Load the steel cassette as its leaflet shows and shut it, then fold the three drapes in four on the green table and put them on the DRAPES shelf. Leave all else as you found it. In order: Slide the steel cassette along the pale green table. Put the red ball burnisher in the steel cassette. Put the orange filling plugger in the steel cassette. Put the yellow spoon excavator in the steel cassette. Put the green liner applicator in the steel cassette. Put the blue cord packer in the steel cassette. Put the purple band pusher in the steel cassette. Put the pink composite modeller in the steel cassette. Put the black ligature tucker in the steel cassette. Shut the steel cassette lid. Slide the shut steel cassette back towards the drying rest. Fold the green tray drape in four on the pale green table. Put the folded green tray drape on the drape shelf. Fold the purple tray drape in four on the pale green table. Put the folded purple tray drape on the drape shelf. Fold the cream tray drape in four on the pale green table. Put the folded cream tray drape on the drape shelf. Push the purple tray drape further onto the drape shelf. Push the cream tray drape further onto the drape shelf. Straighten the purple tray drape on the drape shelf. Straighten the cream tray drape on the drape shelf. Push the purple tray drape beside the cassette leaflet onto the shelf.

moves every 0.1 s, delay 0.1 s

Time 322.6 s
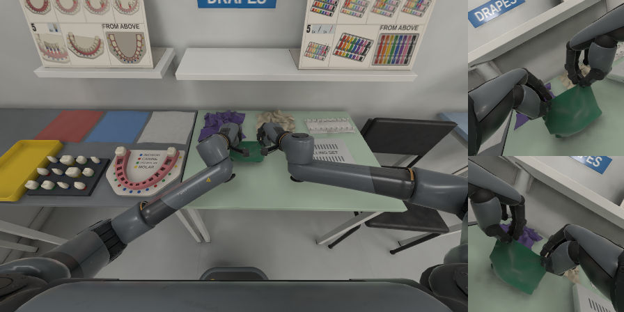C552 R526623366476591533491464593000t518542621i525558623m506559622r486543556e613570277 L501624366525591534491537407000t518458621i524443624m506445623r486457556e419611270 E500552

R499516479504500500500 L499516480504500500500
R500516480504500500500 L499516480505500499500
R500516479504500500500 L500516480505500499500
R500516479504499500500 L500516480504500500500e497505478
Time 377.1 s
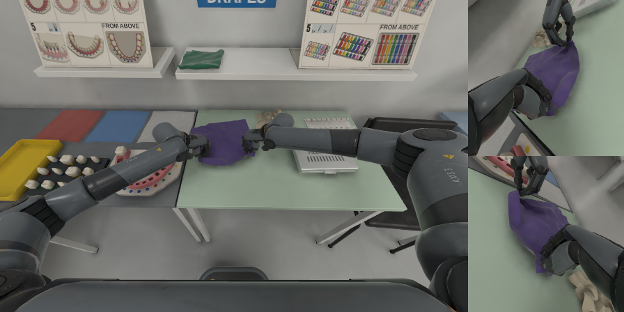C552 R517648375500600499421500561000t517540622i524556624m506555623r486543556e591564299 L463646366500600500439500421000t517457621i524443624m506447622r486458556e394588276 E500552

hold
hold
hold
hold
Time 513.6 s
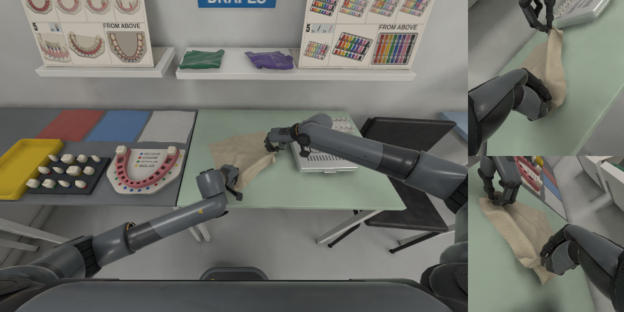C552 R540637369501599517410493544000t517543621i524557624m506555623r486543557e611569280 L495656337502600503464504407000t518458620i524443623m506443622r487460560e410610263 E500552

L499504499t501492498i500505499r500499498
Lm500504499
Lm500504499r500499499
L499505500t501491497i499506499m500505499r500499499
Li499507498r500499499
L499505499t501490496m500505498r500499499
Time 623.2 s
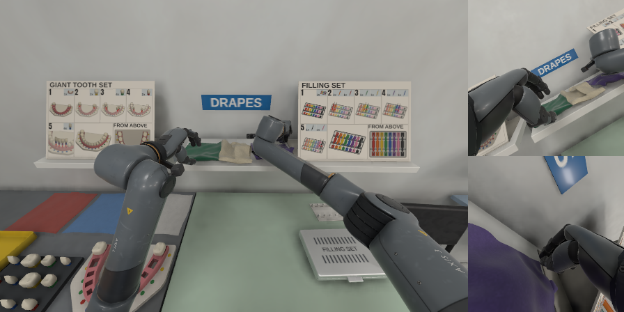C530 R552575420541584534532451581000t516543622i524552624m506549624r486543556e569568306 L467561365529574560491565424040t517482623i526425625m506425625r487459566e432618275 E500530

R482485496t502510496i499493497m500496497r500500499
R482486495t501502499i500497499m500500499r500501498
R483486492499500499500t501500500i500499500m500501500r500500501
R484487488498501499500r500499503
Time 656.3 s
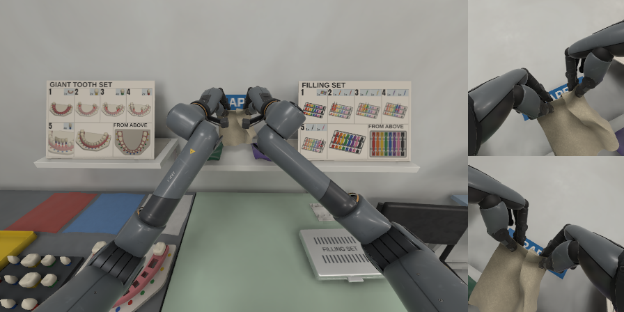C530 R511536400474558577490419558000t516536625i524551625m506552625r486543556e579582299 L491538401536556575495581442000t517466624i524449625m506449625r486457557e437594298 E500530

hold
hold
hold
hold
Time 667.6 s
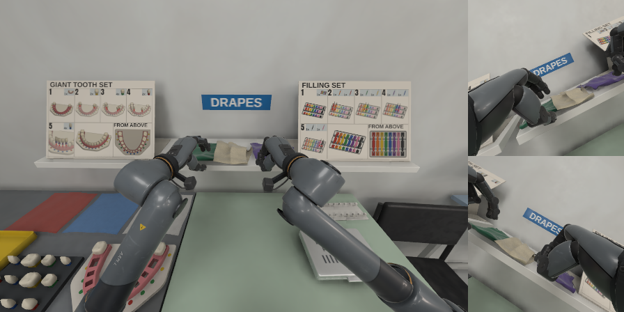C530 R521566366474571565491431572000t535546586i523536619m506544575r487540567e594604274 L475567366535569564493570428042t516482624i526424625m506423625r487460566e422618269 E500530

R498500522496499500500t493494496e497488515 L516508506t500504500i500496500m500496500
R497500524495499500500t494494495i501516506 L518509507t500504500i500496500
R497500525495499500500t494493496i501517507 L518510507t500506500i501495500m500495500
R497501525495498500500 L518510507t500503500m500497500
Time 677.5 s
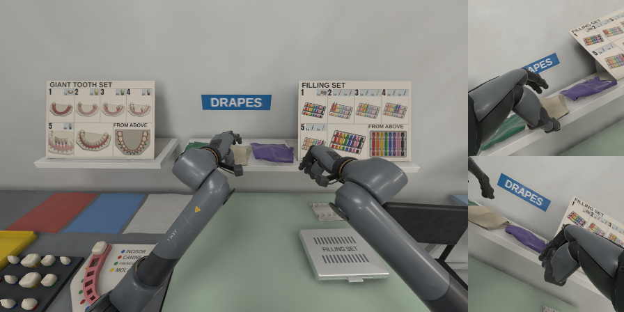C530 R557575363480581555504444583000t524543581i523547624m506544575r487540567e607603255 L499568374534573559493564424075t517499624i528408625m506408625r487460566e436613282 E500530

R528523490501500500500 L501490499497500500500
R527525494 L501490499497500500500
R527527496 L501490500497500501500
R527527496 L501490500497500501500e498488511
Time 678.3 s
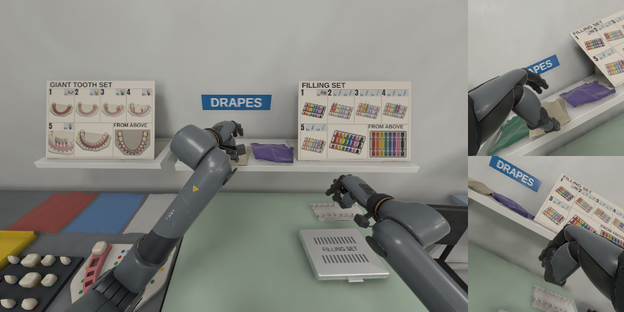C530 R581596357480580557504443582000t524543581i523547624m506544575r487540567e609606228 L500559373534578552493557418075t517499624i528408625m506408625r487460566e438605291 E500530

R510510499 L501496500
R505506499 L500497500
hold
hold
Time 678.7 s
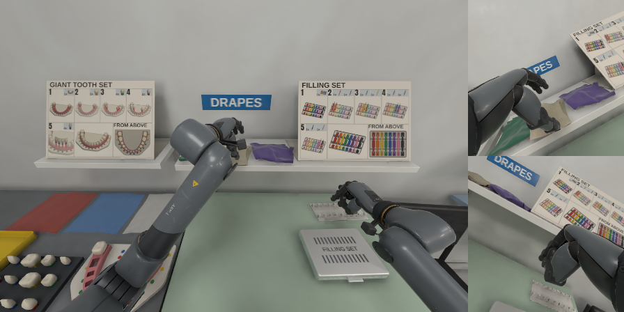C530 R585601356480580557504443582000t524543581i523547624m506544575r487540567e609606225 L500557373534579551493556418075t517499624i528408625m506408625r487460566e438603292 E500530

hold
R500499500 Lt505498501i500497500m500499500
Lt532480500i501488498m500490500r500501507
Lt554454487i503469488m500469496r500491533
Lt551430468i505459478m500456489r497451552
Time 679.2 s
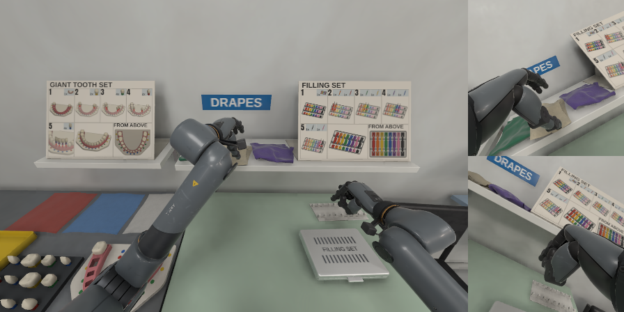C530 R586601356480580557504443582000t524543581i523547624m506544575r487540567e609606225 L500557373534579551493556418074t526495625i528404624m506405625r487460568e438603292 E500530

Lt518422454i504466477m500454479r492407531
Lt488438461i502480483m500470481r492409500
Lt480466478i501491491
Lt490490495i500499500m500497497r498482487
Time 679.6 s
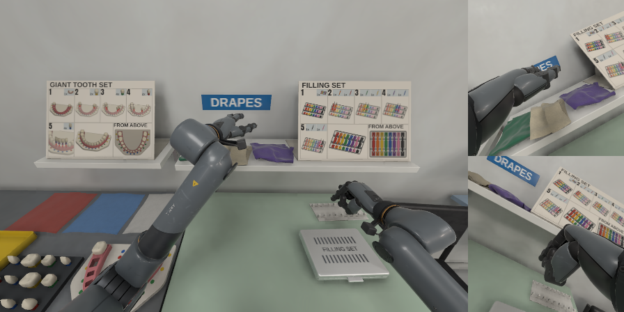C530 R586601356480580557504443582000t524543581i523547624m506544575r487540567e609606225 L500557373534579551493556418037t573411581i533362601m506353607r481378614e438603292 E500530

Lt496506506i497522519m500520514r501505504
Lt494520512i494555530m500567520r504544518
Lt483533512i492577524m500598489r508586499
Lt471543503i493572507m500581460r507586462
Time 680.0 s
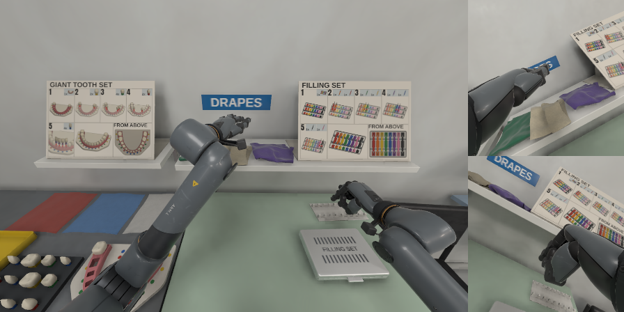C530 R586601356480580557504443582000t524543581i523547624m506544575r487540567e609606225 L500557373534579551493556418012t560406581i531380617m506374620r480374612e438603292 E500530

Lt469539495m500541453r504553448
Lt480523494
Lt489511495i500504499m500502491
Li500496501
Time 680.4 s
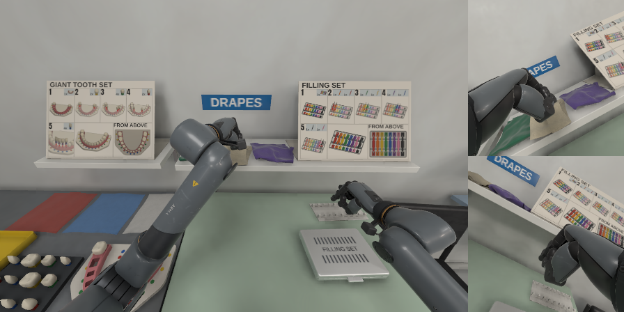C530 R586601356480580557504443582000t524543581i523547624m506544575r487540567e609606225 L500557373534579551493556418000t535450587i523459621m506456578r487460570e438603292 E500530

Lt491505495i500495502r500500499 B500500496
Li501490504 B500500483
R501500499 L501500500t491505496i501489505 B500500464
Lt491504495i501490505 B500500446
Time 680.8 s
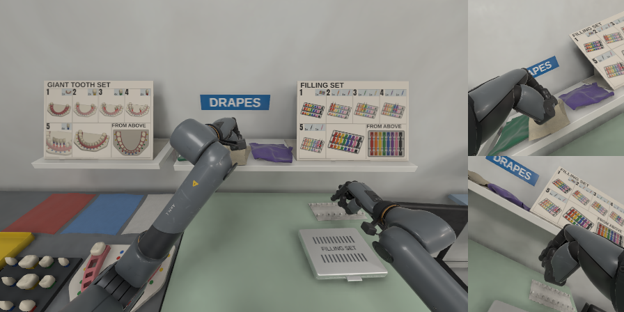C530 R586601356480580557504443582000t524543581i523547624m506544575r487540567e609606225 L500557373534579551493556418000t535453586i523465618m506456575r487460567e439603292 E500530

Lt491504496 B500500437
R503500499 L503499499t492504495 B500500436
R501500499 Lt492505496i501492503 B500500440
Li501491504 B500500450
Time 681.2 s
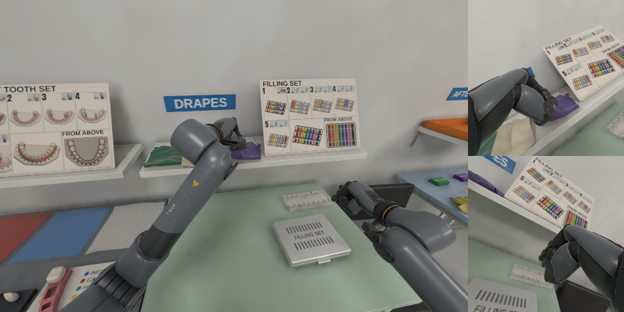C530 R586601356480580557504443582000t524543581i523547624m506544575r487540567e609605225 L501557373534579551493556418000t535455586i523464619m506456575r487460567e438603292 E500530

B500500465
R498500501 L498500500t493505496i501488506 B500500484
R497500501 L497500500i501488505
Lt495501497i501490504
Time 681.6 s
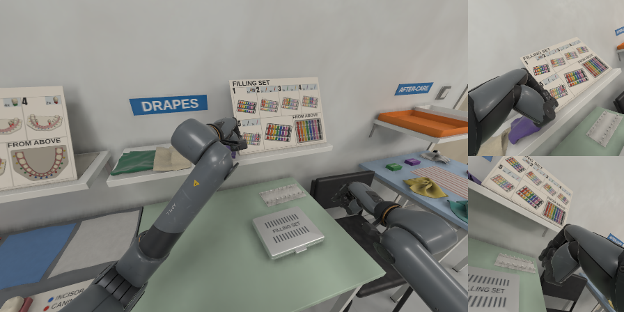C530 R586601356480580557504443582000t524543581i523547624m506544575r487540567e609605225 L501557373534579551493556418000t532459584i523460621m506456575r487460567e438603292 E500530

Lt498500498
L500500500t498499498i500496502
R501500500 Li500501500
Lt498498498
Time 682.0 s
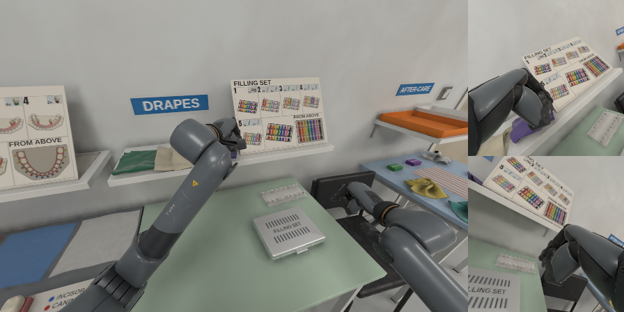C530 R586601356480580557504443582000t524543581i523547624m506544575r487540567e609606225 L500557373534579551493556418000t527459582i524450625m506456575r487460567e438603292 E500530

hold
Lt499499499
Lt499499499
hold
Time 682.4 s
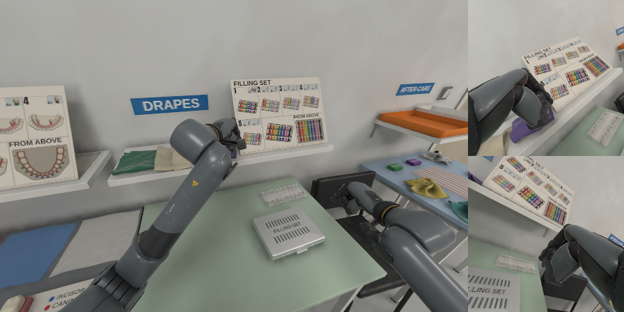C530 R586601356480580557504443582000t524543581i523547624m506544575r487540567e609606225 L500557373534579551493556418000t525457581i524452624m506456575r487460567e438603292 E500530

L499500503
L496501507499500500500t499499500i500501500
L494502511
L492503515499501500500
L490505520498501500500
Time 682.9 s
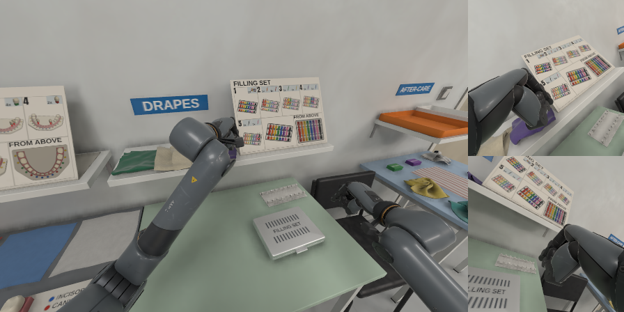C530 R586601356480580557504443582000t524543581i523547624m506544575r487540567e609606225 L499558376534579550493556417000t523456581i524453624m506456575r487460567e438603292 E500530

L489505524497501500500
L488505526
L488505526498500501500
L488506526497501501500
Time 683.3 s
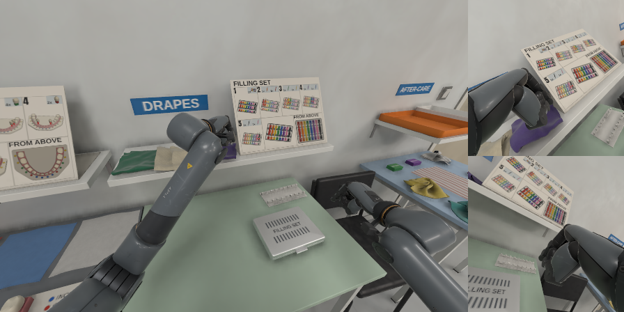C530 R586601356480580557504443582000t524543581i523547624m506544575r487540567e609606225 L494560386535581547492553415000t523456581i524453624m506456575r487460567e436600295 E500530

L490506526497501500500
L491506526498500500500
L493506527498501500500
L494507527497501500500
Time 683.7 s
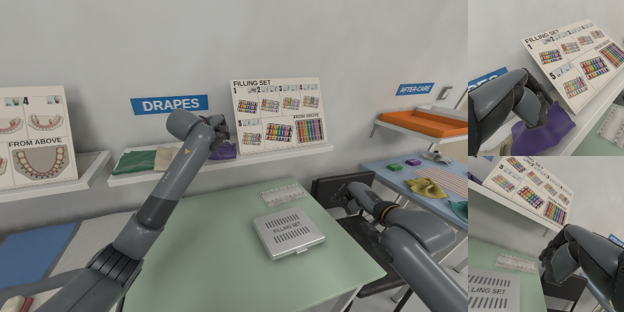C530 R586601356480580557504443582000t524543581i523547624m506544575r487540567e609606225 L490563397534583543490549413000t523456581i524453624m506456575r487460567e436595298 E500530

L495508527497500501500
L497509527498500500500
L500509527499501500500
L502508524
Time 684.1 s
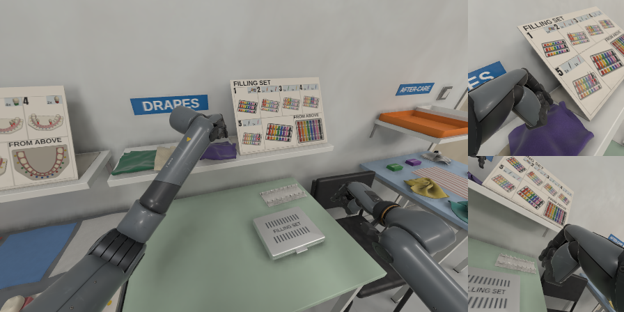C530 R586601356480580557504443582000t524543581i523547624m506544575r487540567e609606225 L488567409535585539489545411000t523456581i524453624m506456575r487460567e438588302 E500530

L504507519
L504506514
L503504510
L501502505
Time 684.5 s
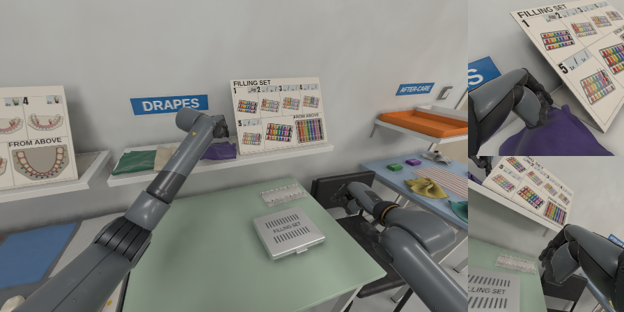C530 R586601356480580557504443582000t524543581i523547624m506544575r487540567e609606225 L489570418535586538488544411000t523456581i524453624m506456575r487460567e441583304 E500530

L500501502
L500500500
hold
hold
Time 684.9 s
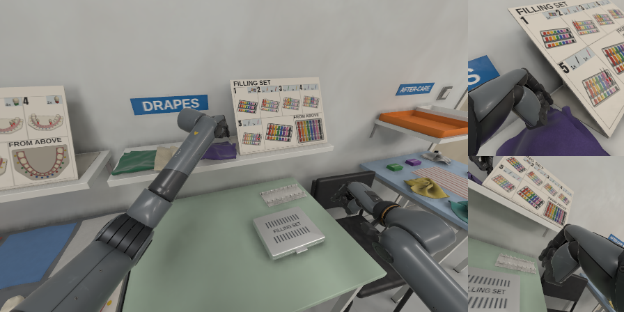C530 R586601356480580557504443582000t524543581i523547624m506544575r487540567e609606225 L489570420535586538488544411000t523456581i524453624m506456575r487460567e442582305 E500530

L502501500
L504502501499501500500
L505502502
L504502502499501501500
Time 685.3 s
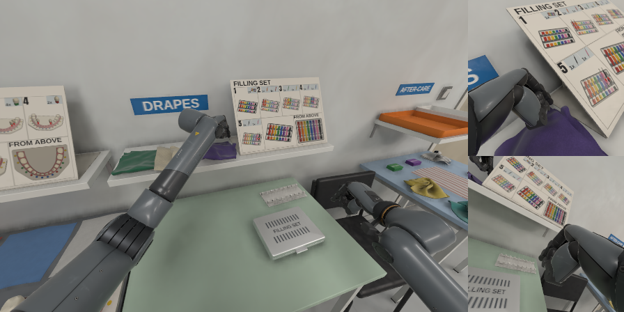C530 R586601356480580557504443582000t524543581i523547624m506544575r487540567e609606225 L490571420535586537488544411000t523456581i524453624m506456575r487460567e442582305 E500530

L504502501499501501500
L505502501499501500500
L505502501499501500500
L505502501499502500500
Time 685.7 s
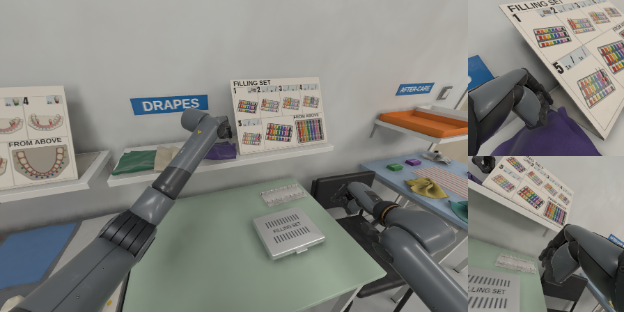C530 R586601356480580557504443582000t524543581i523547624m506544575r487540567e609606225 L492572420535587536486542411000t523456581i524453624m506456575r487460567e444580306 E500530

L504502501499502500500
L504503501499501500500
L504503501499501500500
L504504500499501500500
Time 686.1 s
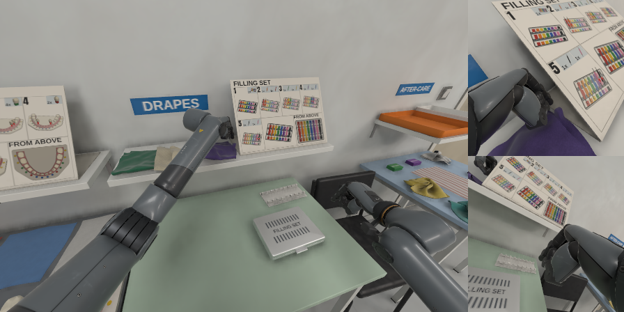C530 R586601356480580557504443582000t524543581i523547624m506544575r487540567e609606225 L494573421536587533484541410000t523456581i524453624m506456575r487460567e445578306 E500530

L504504500499501500500
L504504500499501500500
L503504500
L502505500
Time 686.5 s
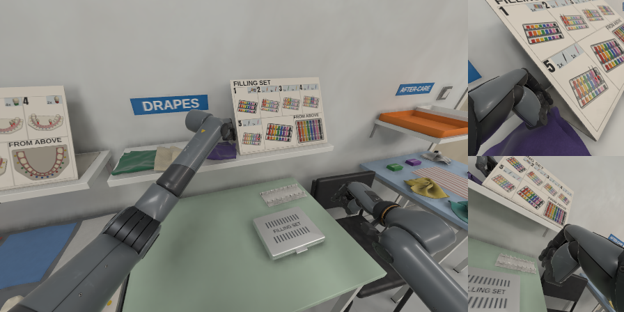C530 R586601356480580557504443582000t524543581i523547624m506544575r487540567e609606225 L496575421536588531483540410000t523456581i524453624m506456575r487460567e446578306 E500530

L501505499
L500505498
L500505498
L501504497
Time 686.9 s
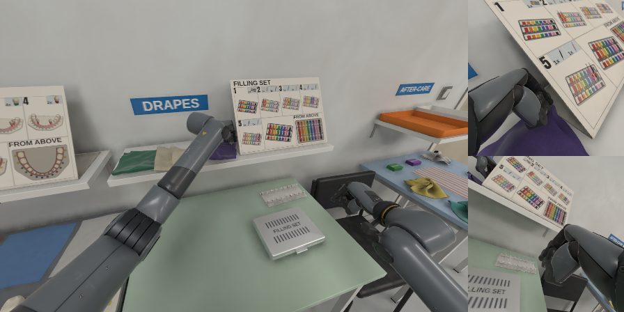C530 R586601356480580557504443582000t524543581i523547624m506544575r487540567e609606225 L497577421536588531482539410000t523456581i524453624m506456575r487460567e446579306 E500530

L501503497
L501503497
L500504497
L500503498
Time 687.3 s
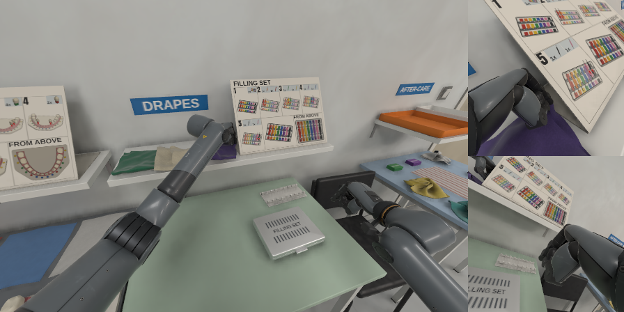C530 R586601356480580557504443582000t524543581i523547624m506544575r487540567e609606225 L497579420536588531482540410000t523456581i524453624m506456575r487460567e446581305 E500530

L500502499
L501502499
L501503499
L500502500
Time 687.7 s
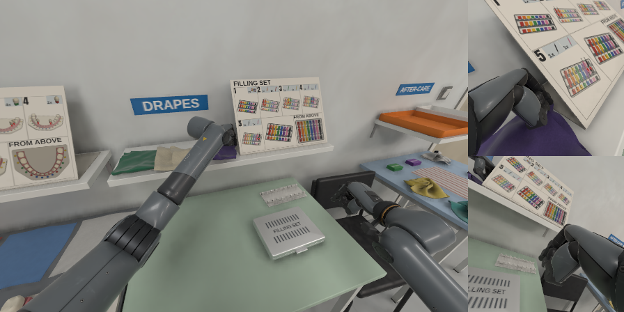C530 R586601356480580557504443582000t524543581i523547624m506544575r487540567e609606225 L497580419536588531483539410000t523456581i524453624m506456575r487460567e446583305 E500530

L499502500
L499502500
L500502500
L500503500i500501500
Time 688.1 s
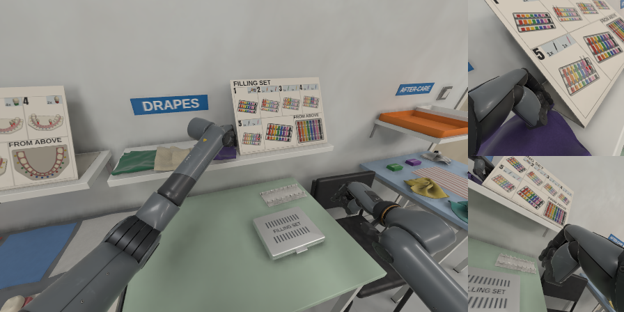C530 R586601356480580557504443582000t524543581i523547624m506544575r487540567e609606225 L497581419536588532482540410000t523456581i524452624m506456575r487460567e446583305 E500530

hold
L500500500
hold
hold
hold
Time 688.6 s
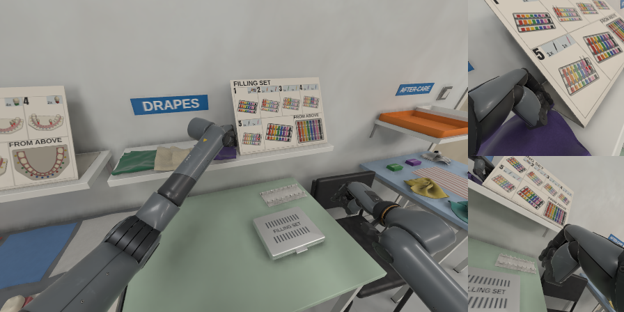C530 R586601356480580557504443582000t524543581i523547624m506544575r487540567e609606225 L497581419536588531482539410000t523456581i523453624m506456575r487460567e446583304 E500530

Li500501500
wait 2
Li500502499
L499500500
L499501501
L498501503
L498501504
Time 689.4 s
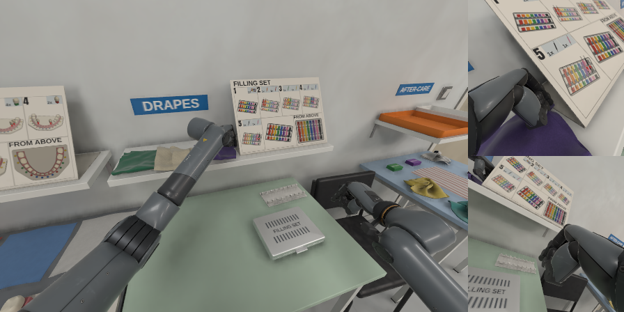C530 R586601356480580557504443582000t524543581i523547624m506544575r487540567e609606225 L497581419536588531482540410000t523456581i523454623m506456575r487460567e446583305 E500530

L498501505
L498501506
L498501506i500499500
L498501506
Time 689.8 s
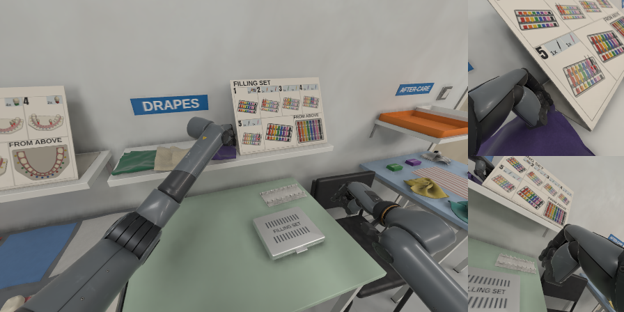C530 R586601356480580557504443582000t524543581i523547624m506544575r487540567e609606225 L496581421536588531482539410000t523456581i523455623m506456575r487460567e446581305 E500530

L498501506
L498501506i500495502
L498501506
L498501505i500501500
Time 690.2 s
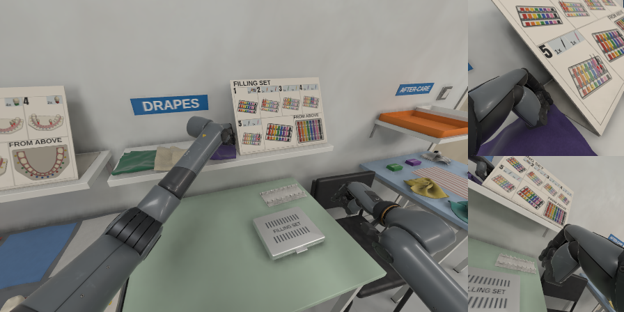C530 R586601356480580557504443582000t524543581i523547624m506544575r487540567e609606225 L495581424536588531482539410000t523456581i524452624m506456575r487460567e447578306 E500530

L498501504i500504498
L498501504i500506497
L499501503i500505498
L499501502i500501500
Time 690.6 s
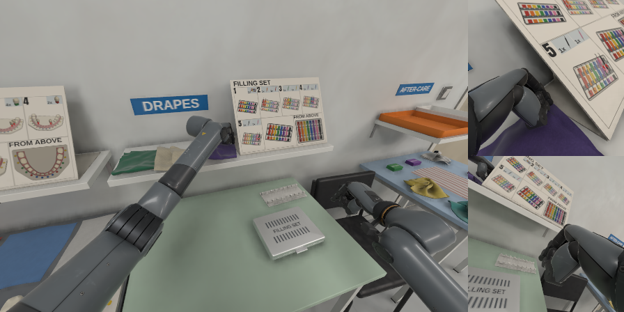C530 R586601356480580557504443582000t524543581i523547624m506544575r487540567e609606225 L495581425536588531482540410000t523456581i523455622m506456575r487460567e448576307 E500530

Li500505498
Li500504498
Li500505498
Li500505498
L499499500
L498498498
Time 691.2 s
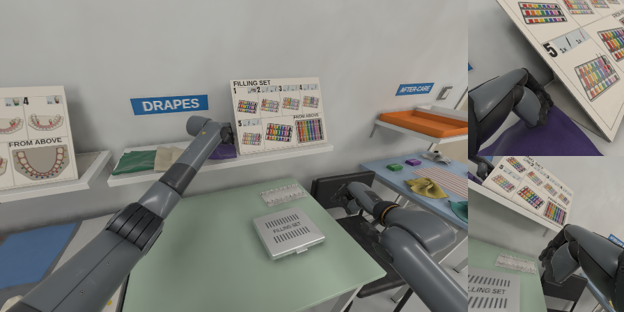C530 R586601356480580557504443582000t524543581i523547624m506544575r487540567e609606225 L495581426536588531483540410000t523456581i523458621m506456575r487460567e448576307 E500530

L497494498
L497489499i500497502
L495483498i500495502
L492481497i500495502
